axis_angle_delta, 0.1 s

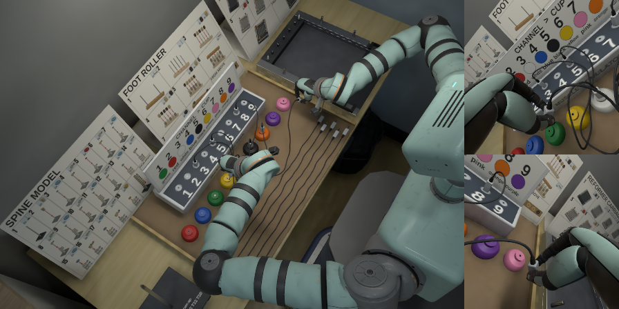R 462 -259 111, 14 0 -99, 94 -31 13, 3, tips 13 27 104, 13 48 106, 5 38 54. L 495 77 137, 4 -4 -100, -99 -9 -4, 1, tips 12 -30 104, 13 -49 105, 6 -38 53. Base. Camera 161 461 1273, 29 -34 -90, -83 -56 -5

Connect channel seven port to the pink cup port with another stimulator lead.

right position: 1.7 -0.4 1.4; rotation: 0.92 -0.28 -0.28 9.0; gripper: 0.0; thumb: 0.1 0.7 -0.2; index: 0.1 -0.7 -0.2; middle: 0.0 0.0 -0.1
left position: 2.7 -4.0 0.8; rotation: -0.99 -0.10 0.06 8.7; gripper: 0.0; thumb: 0.2 -1.5 -0.5; index: 0.2 1.5 -0.6; middle: 0.0 0.0 0.0
base: 0.0 0.0 0.0
